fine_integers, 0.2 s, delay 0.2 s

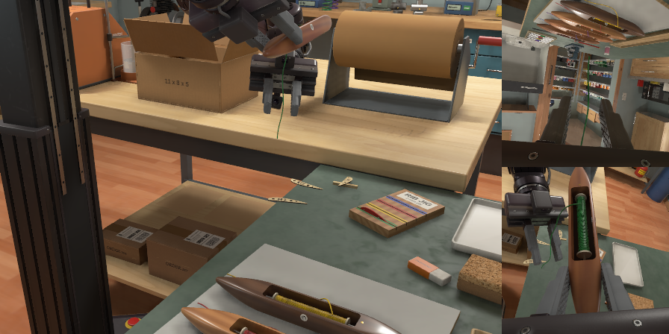R 443 -140 1132, 29 78 -56, 91 -5 41, 34. L 418 -50 1015, 29 -92 -28, 95 32 -7, 31. Camera 669 -804 1245, -34 86 -39, 93 37 1
44338,-13995,113159,-16364,-19148,-12598,3392,41818,-5026,101513,11045,16240,-9136,3051

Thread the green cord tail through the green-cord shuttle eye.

44333,-14003,113188,-16349,-19127,-12620,2411,41865,-5068,101488,11048,16240,-9136,0
